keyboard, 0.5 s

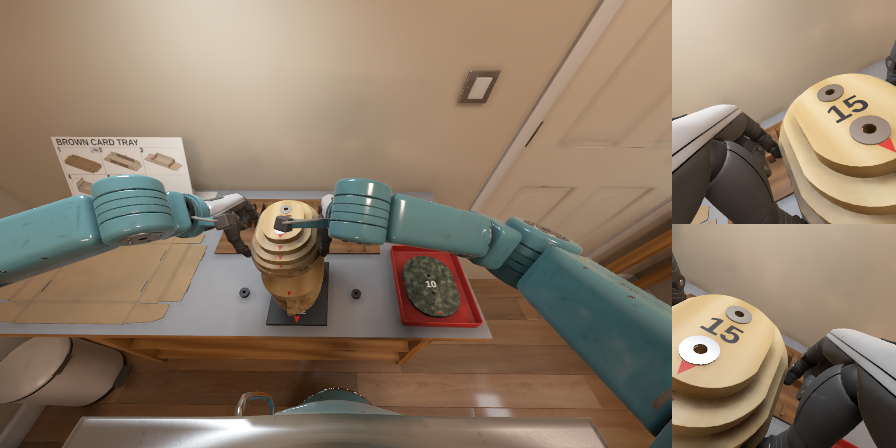R -29 370 292, -26 97 3, 8 -1 100, 39, tips 7 10 124, 13 84 125, 6 44 73. L -171 371 295, 29 96 2, 6 0 -100, 45, tips 5 -7 124, 12 -89 125, 6 -43 72. Base. Head 0 49. Camera 621, 0 75 66, 100 0 0

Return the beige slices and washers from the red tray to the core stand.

R> a7 x1 L> a6 f1 w1 x1
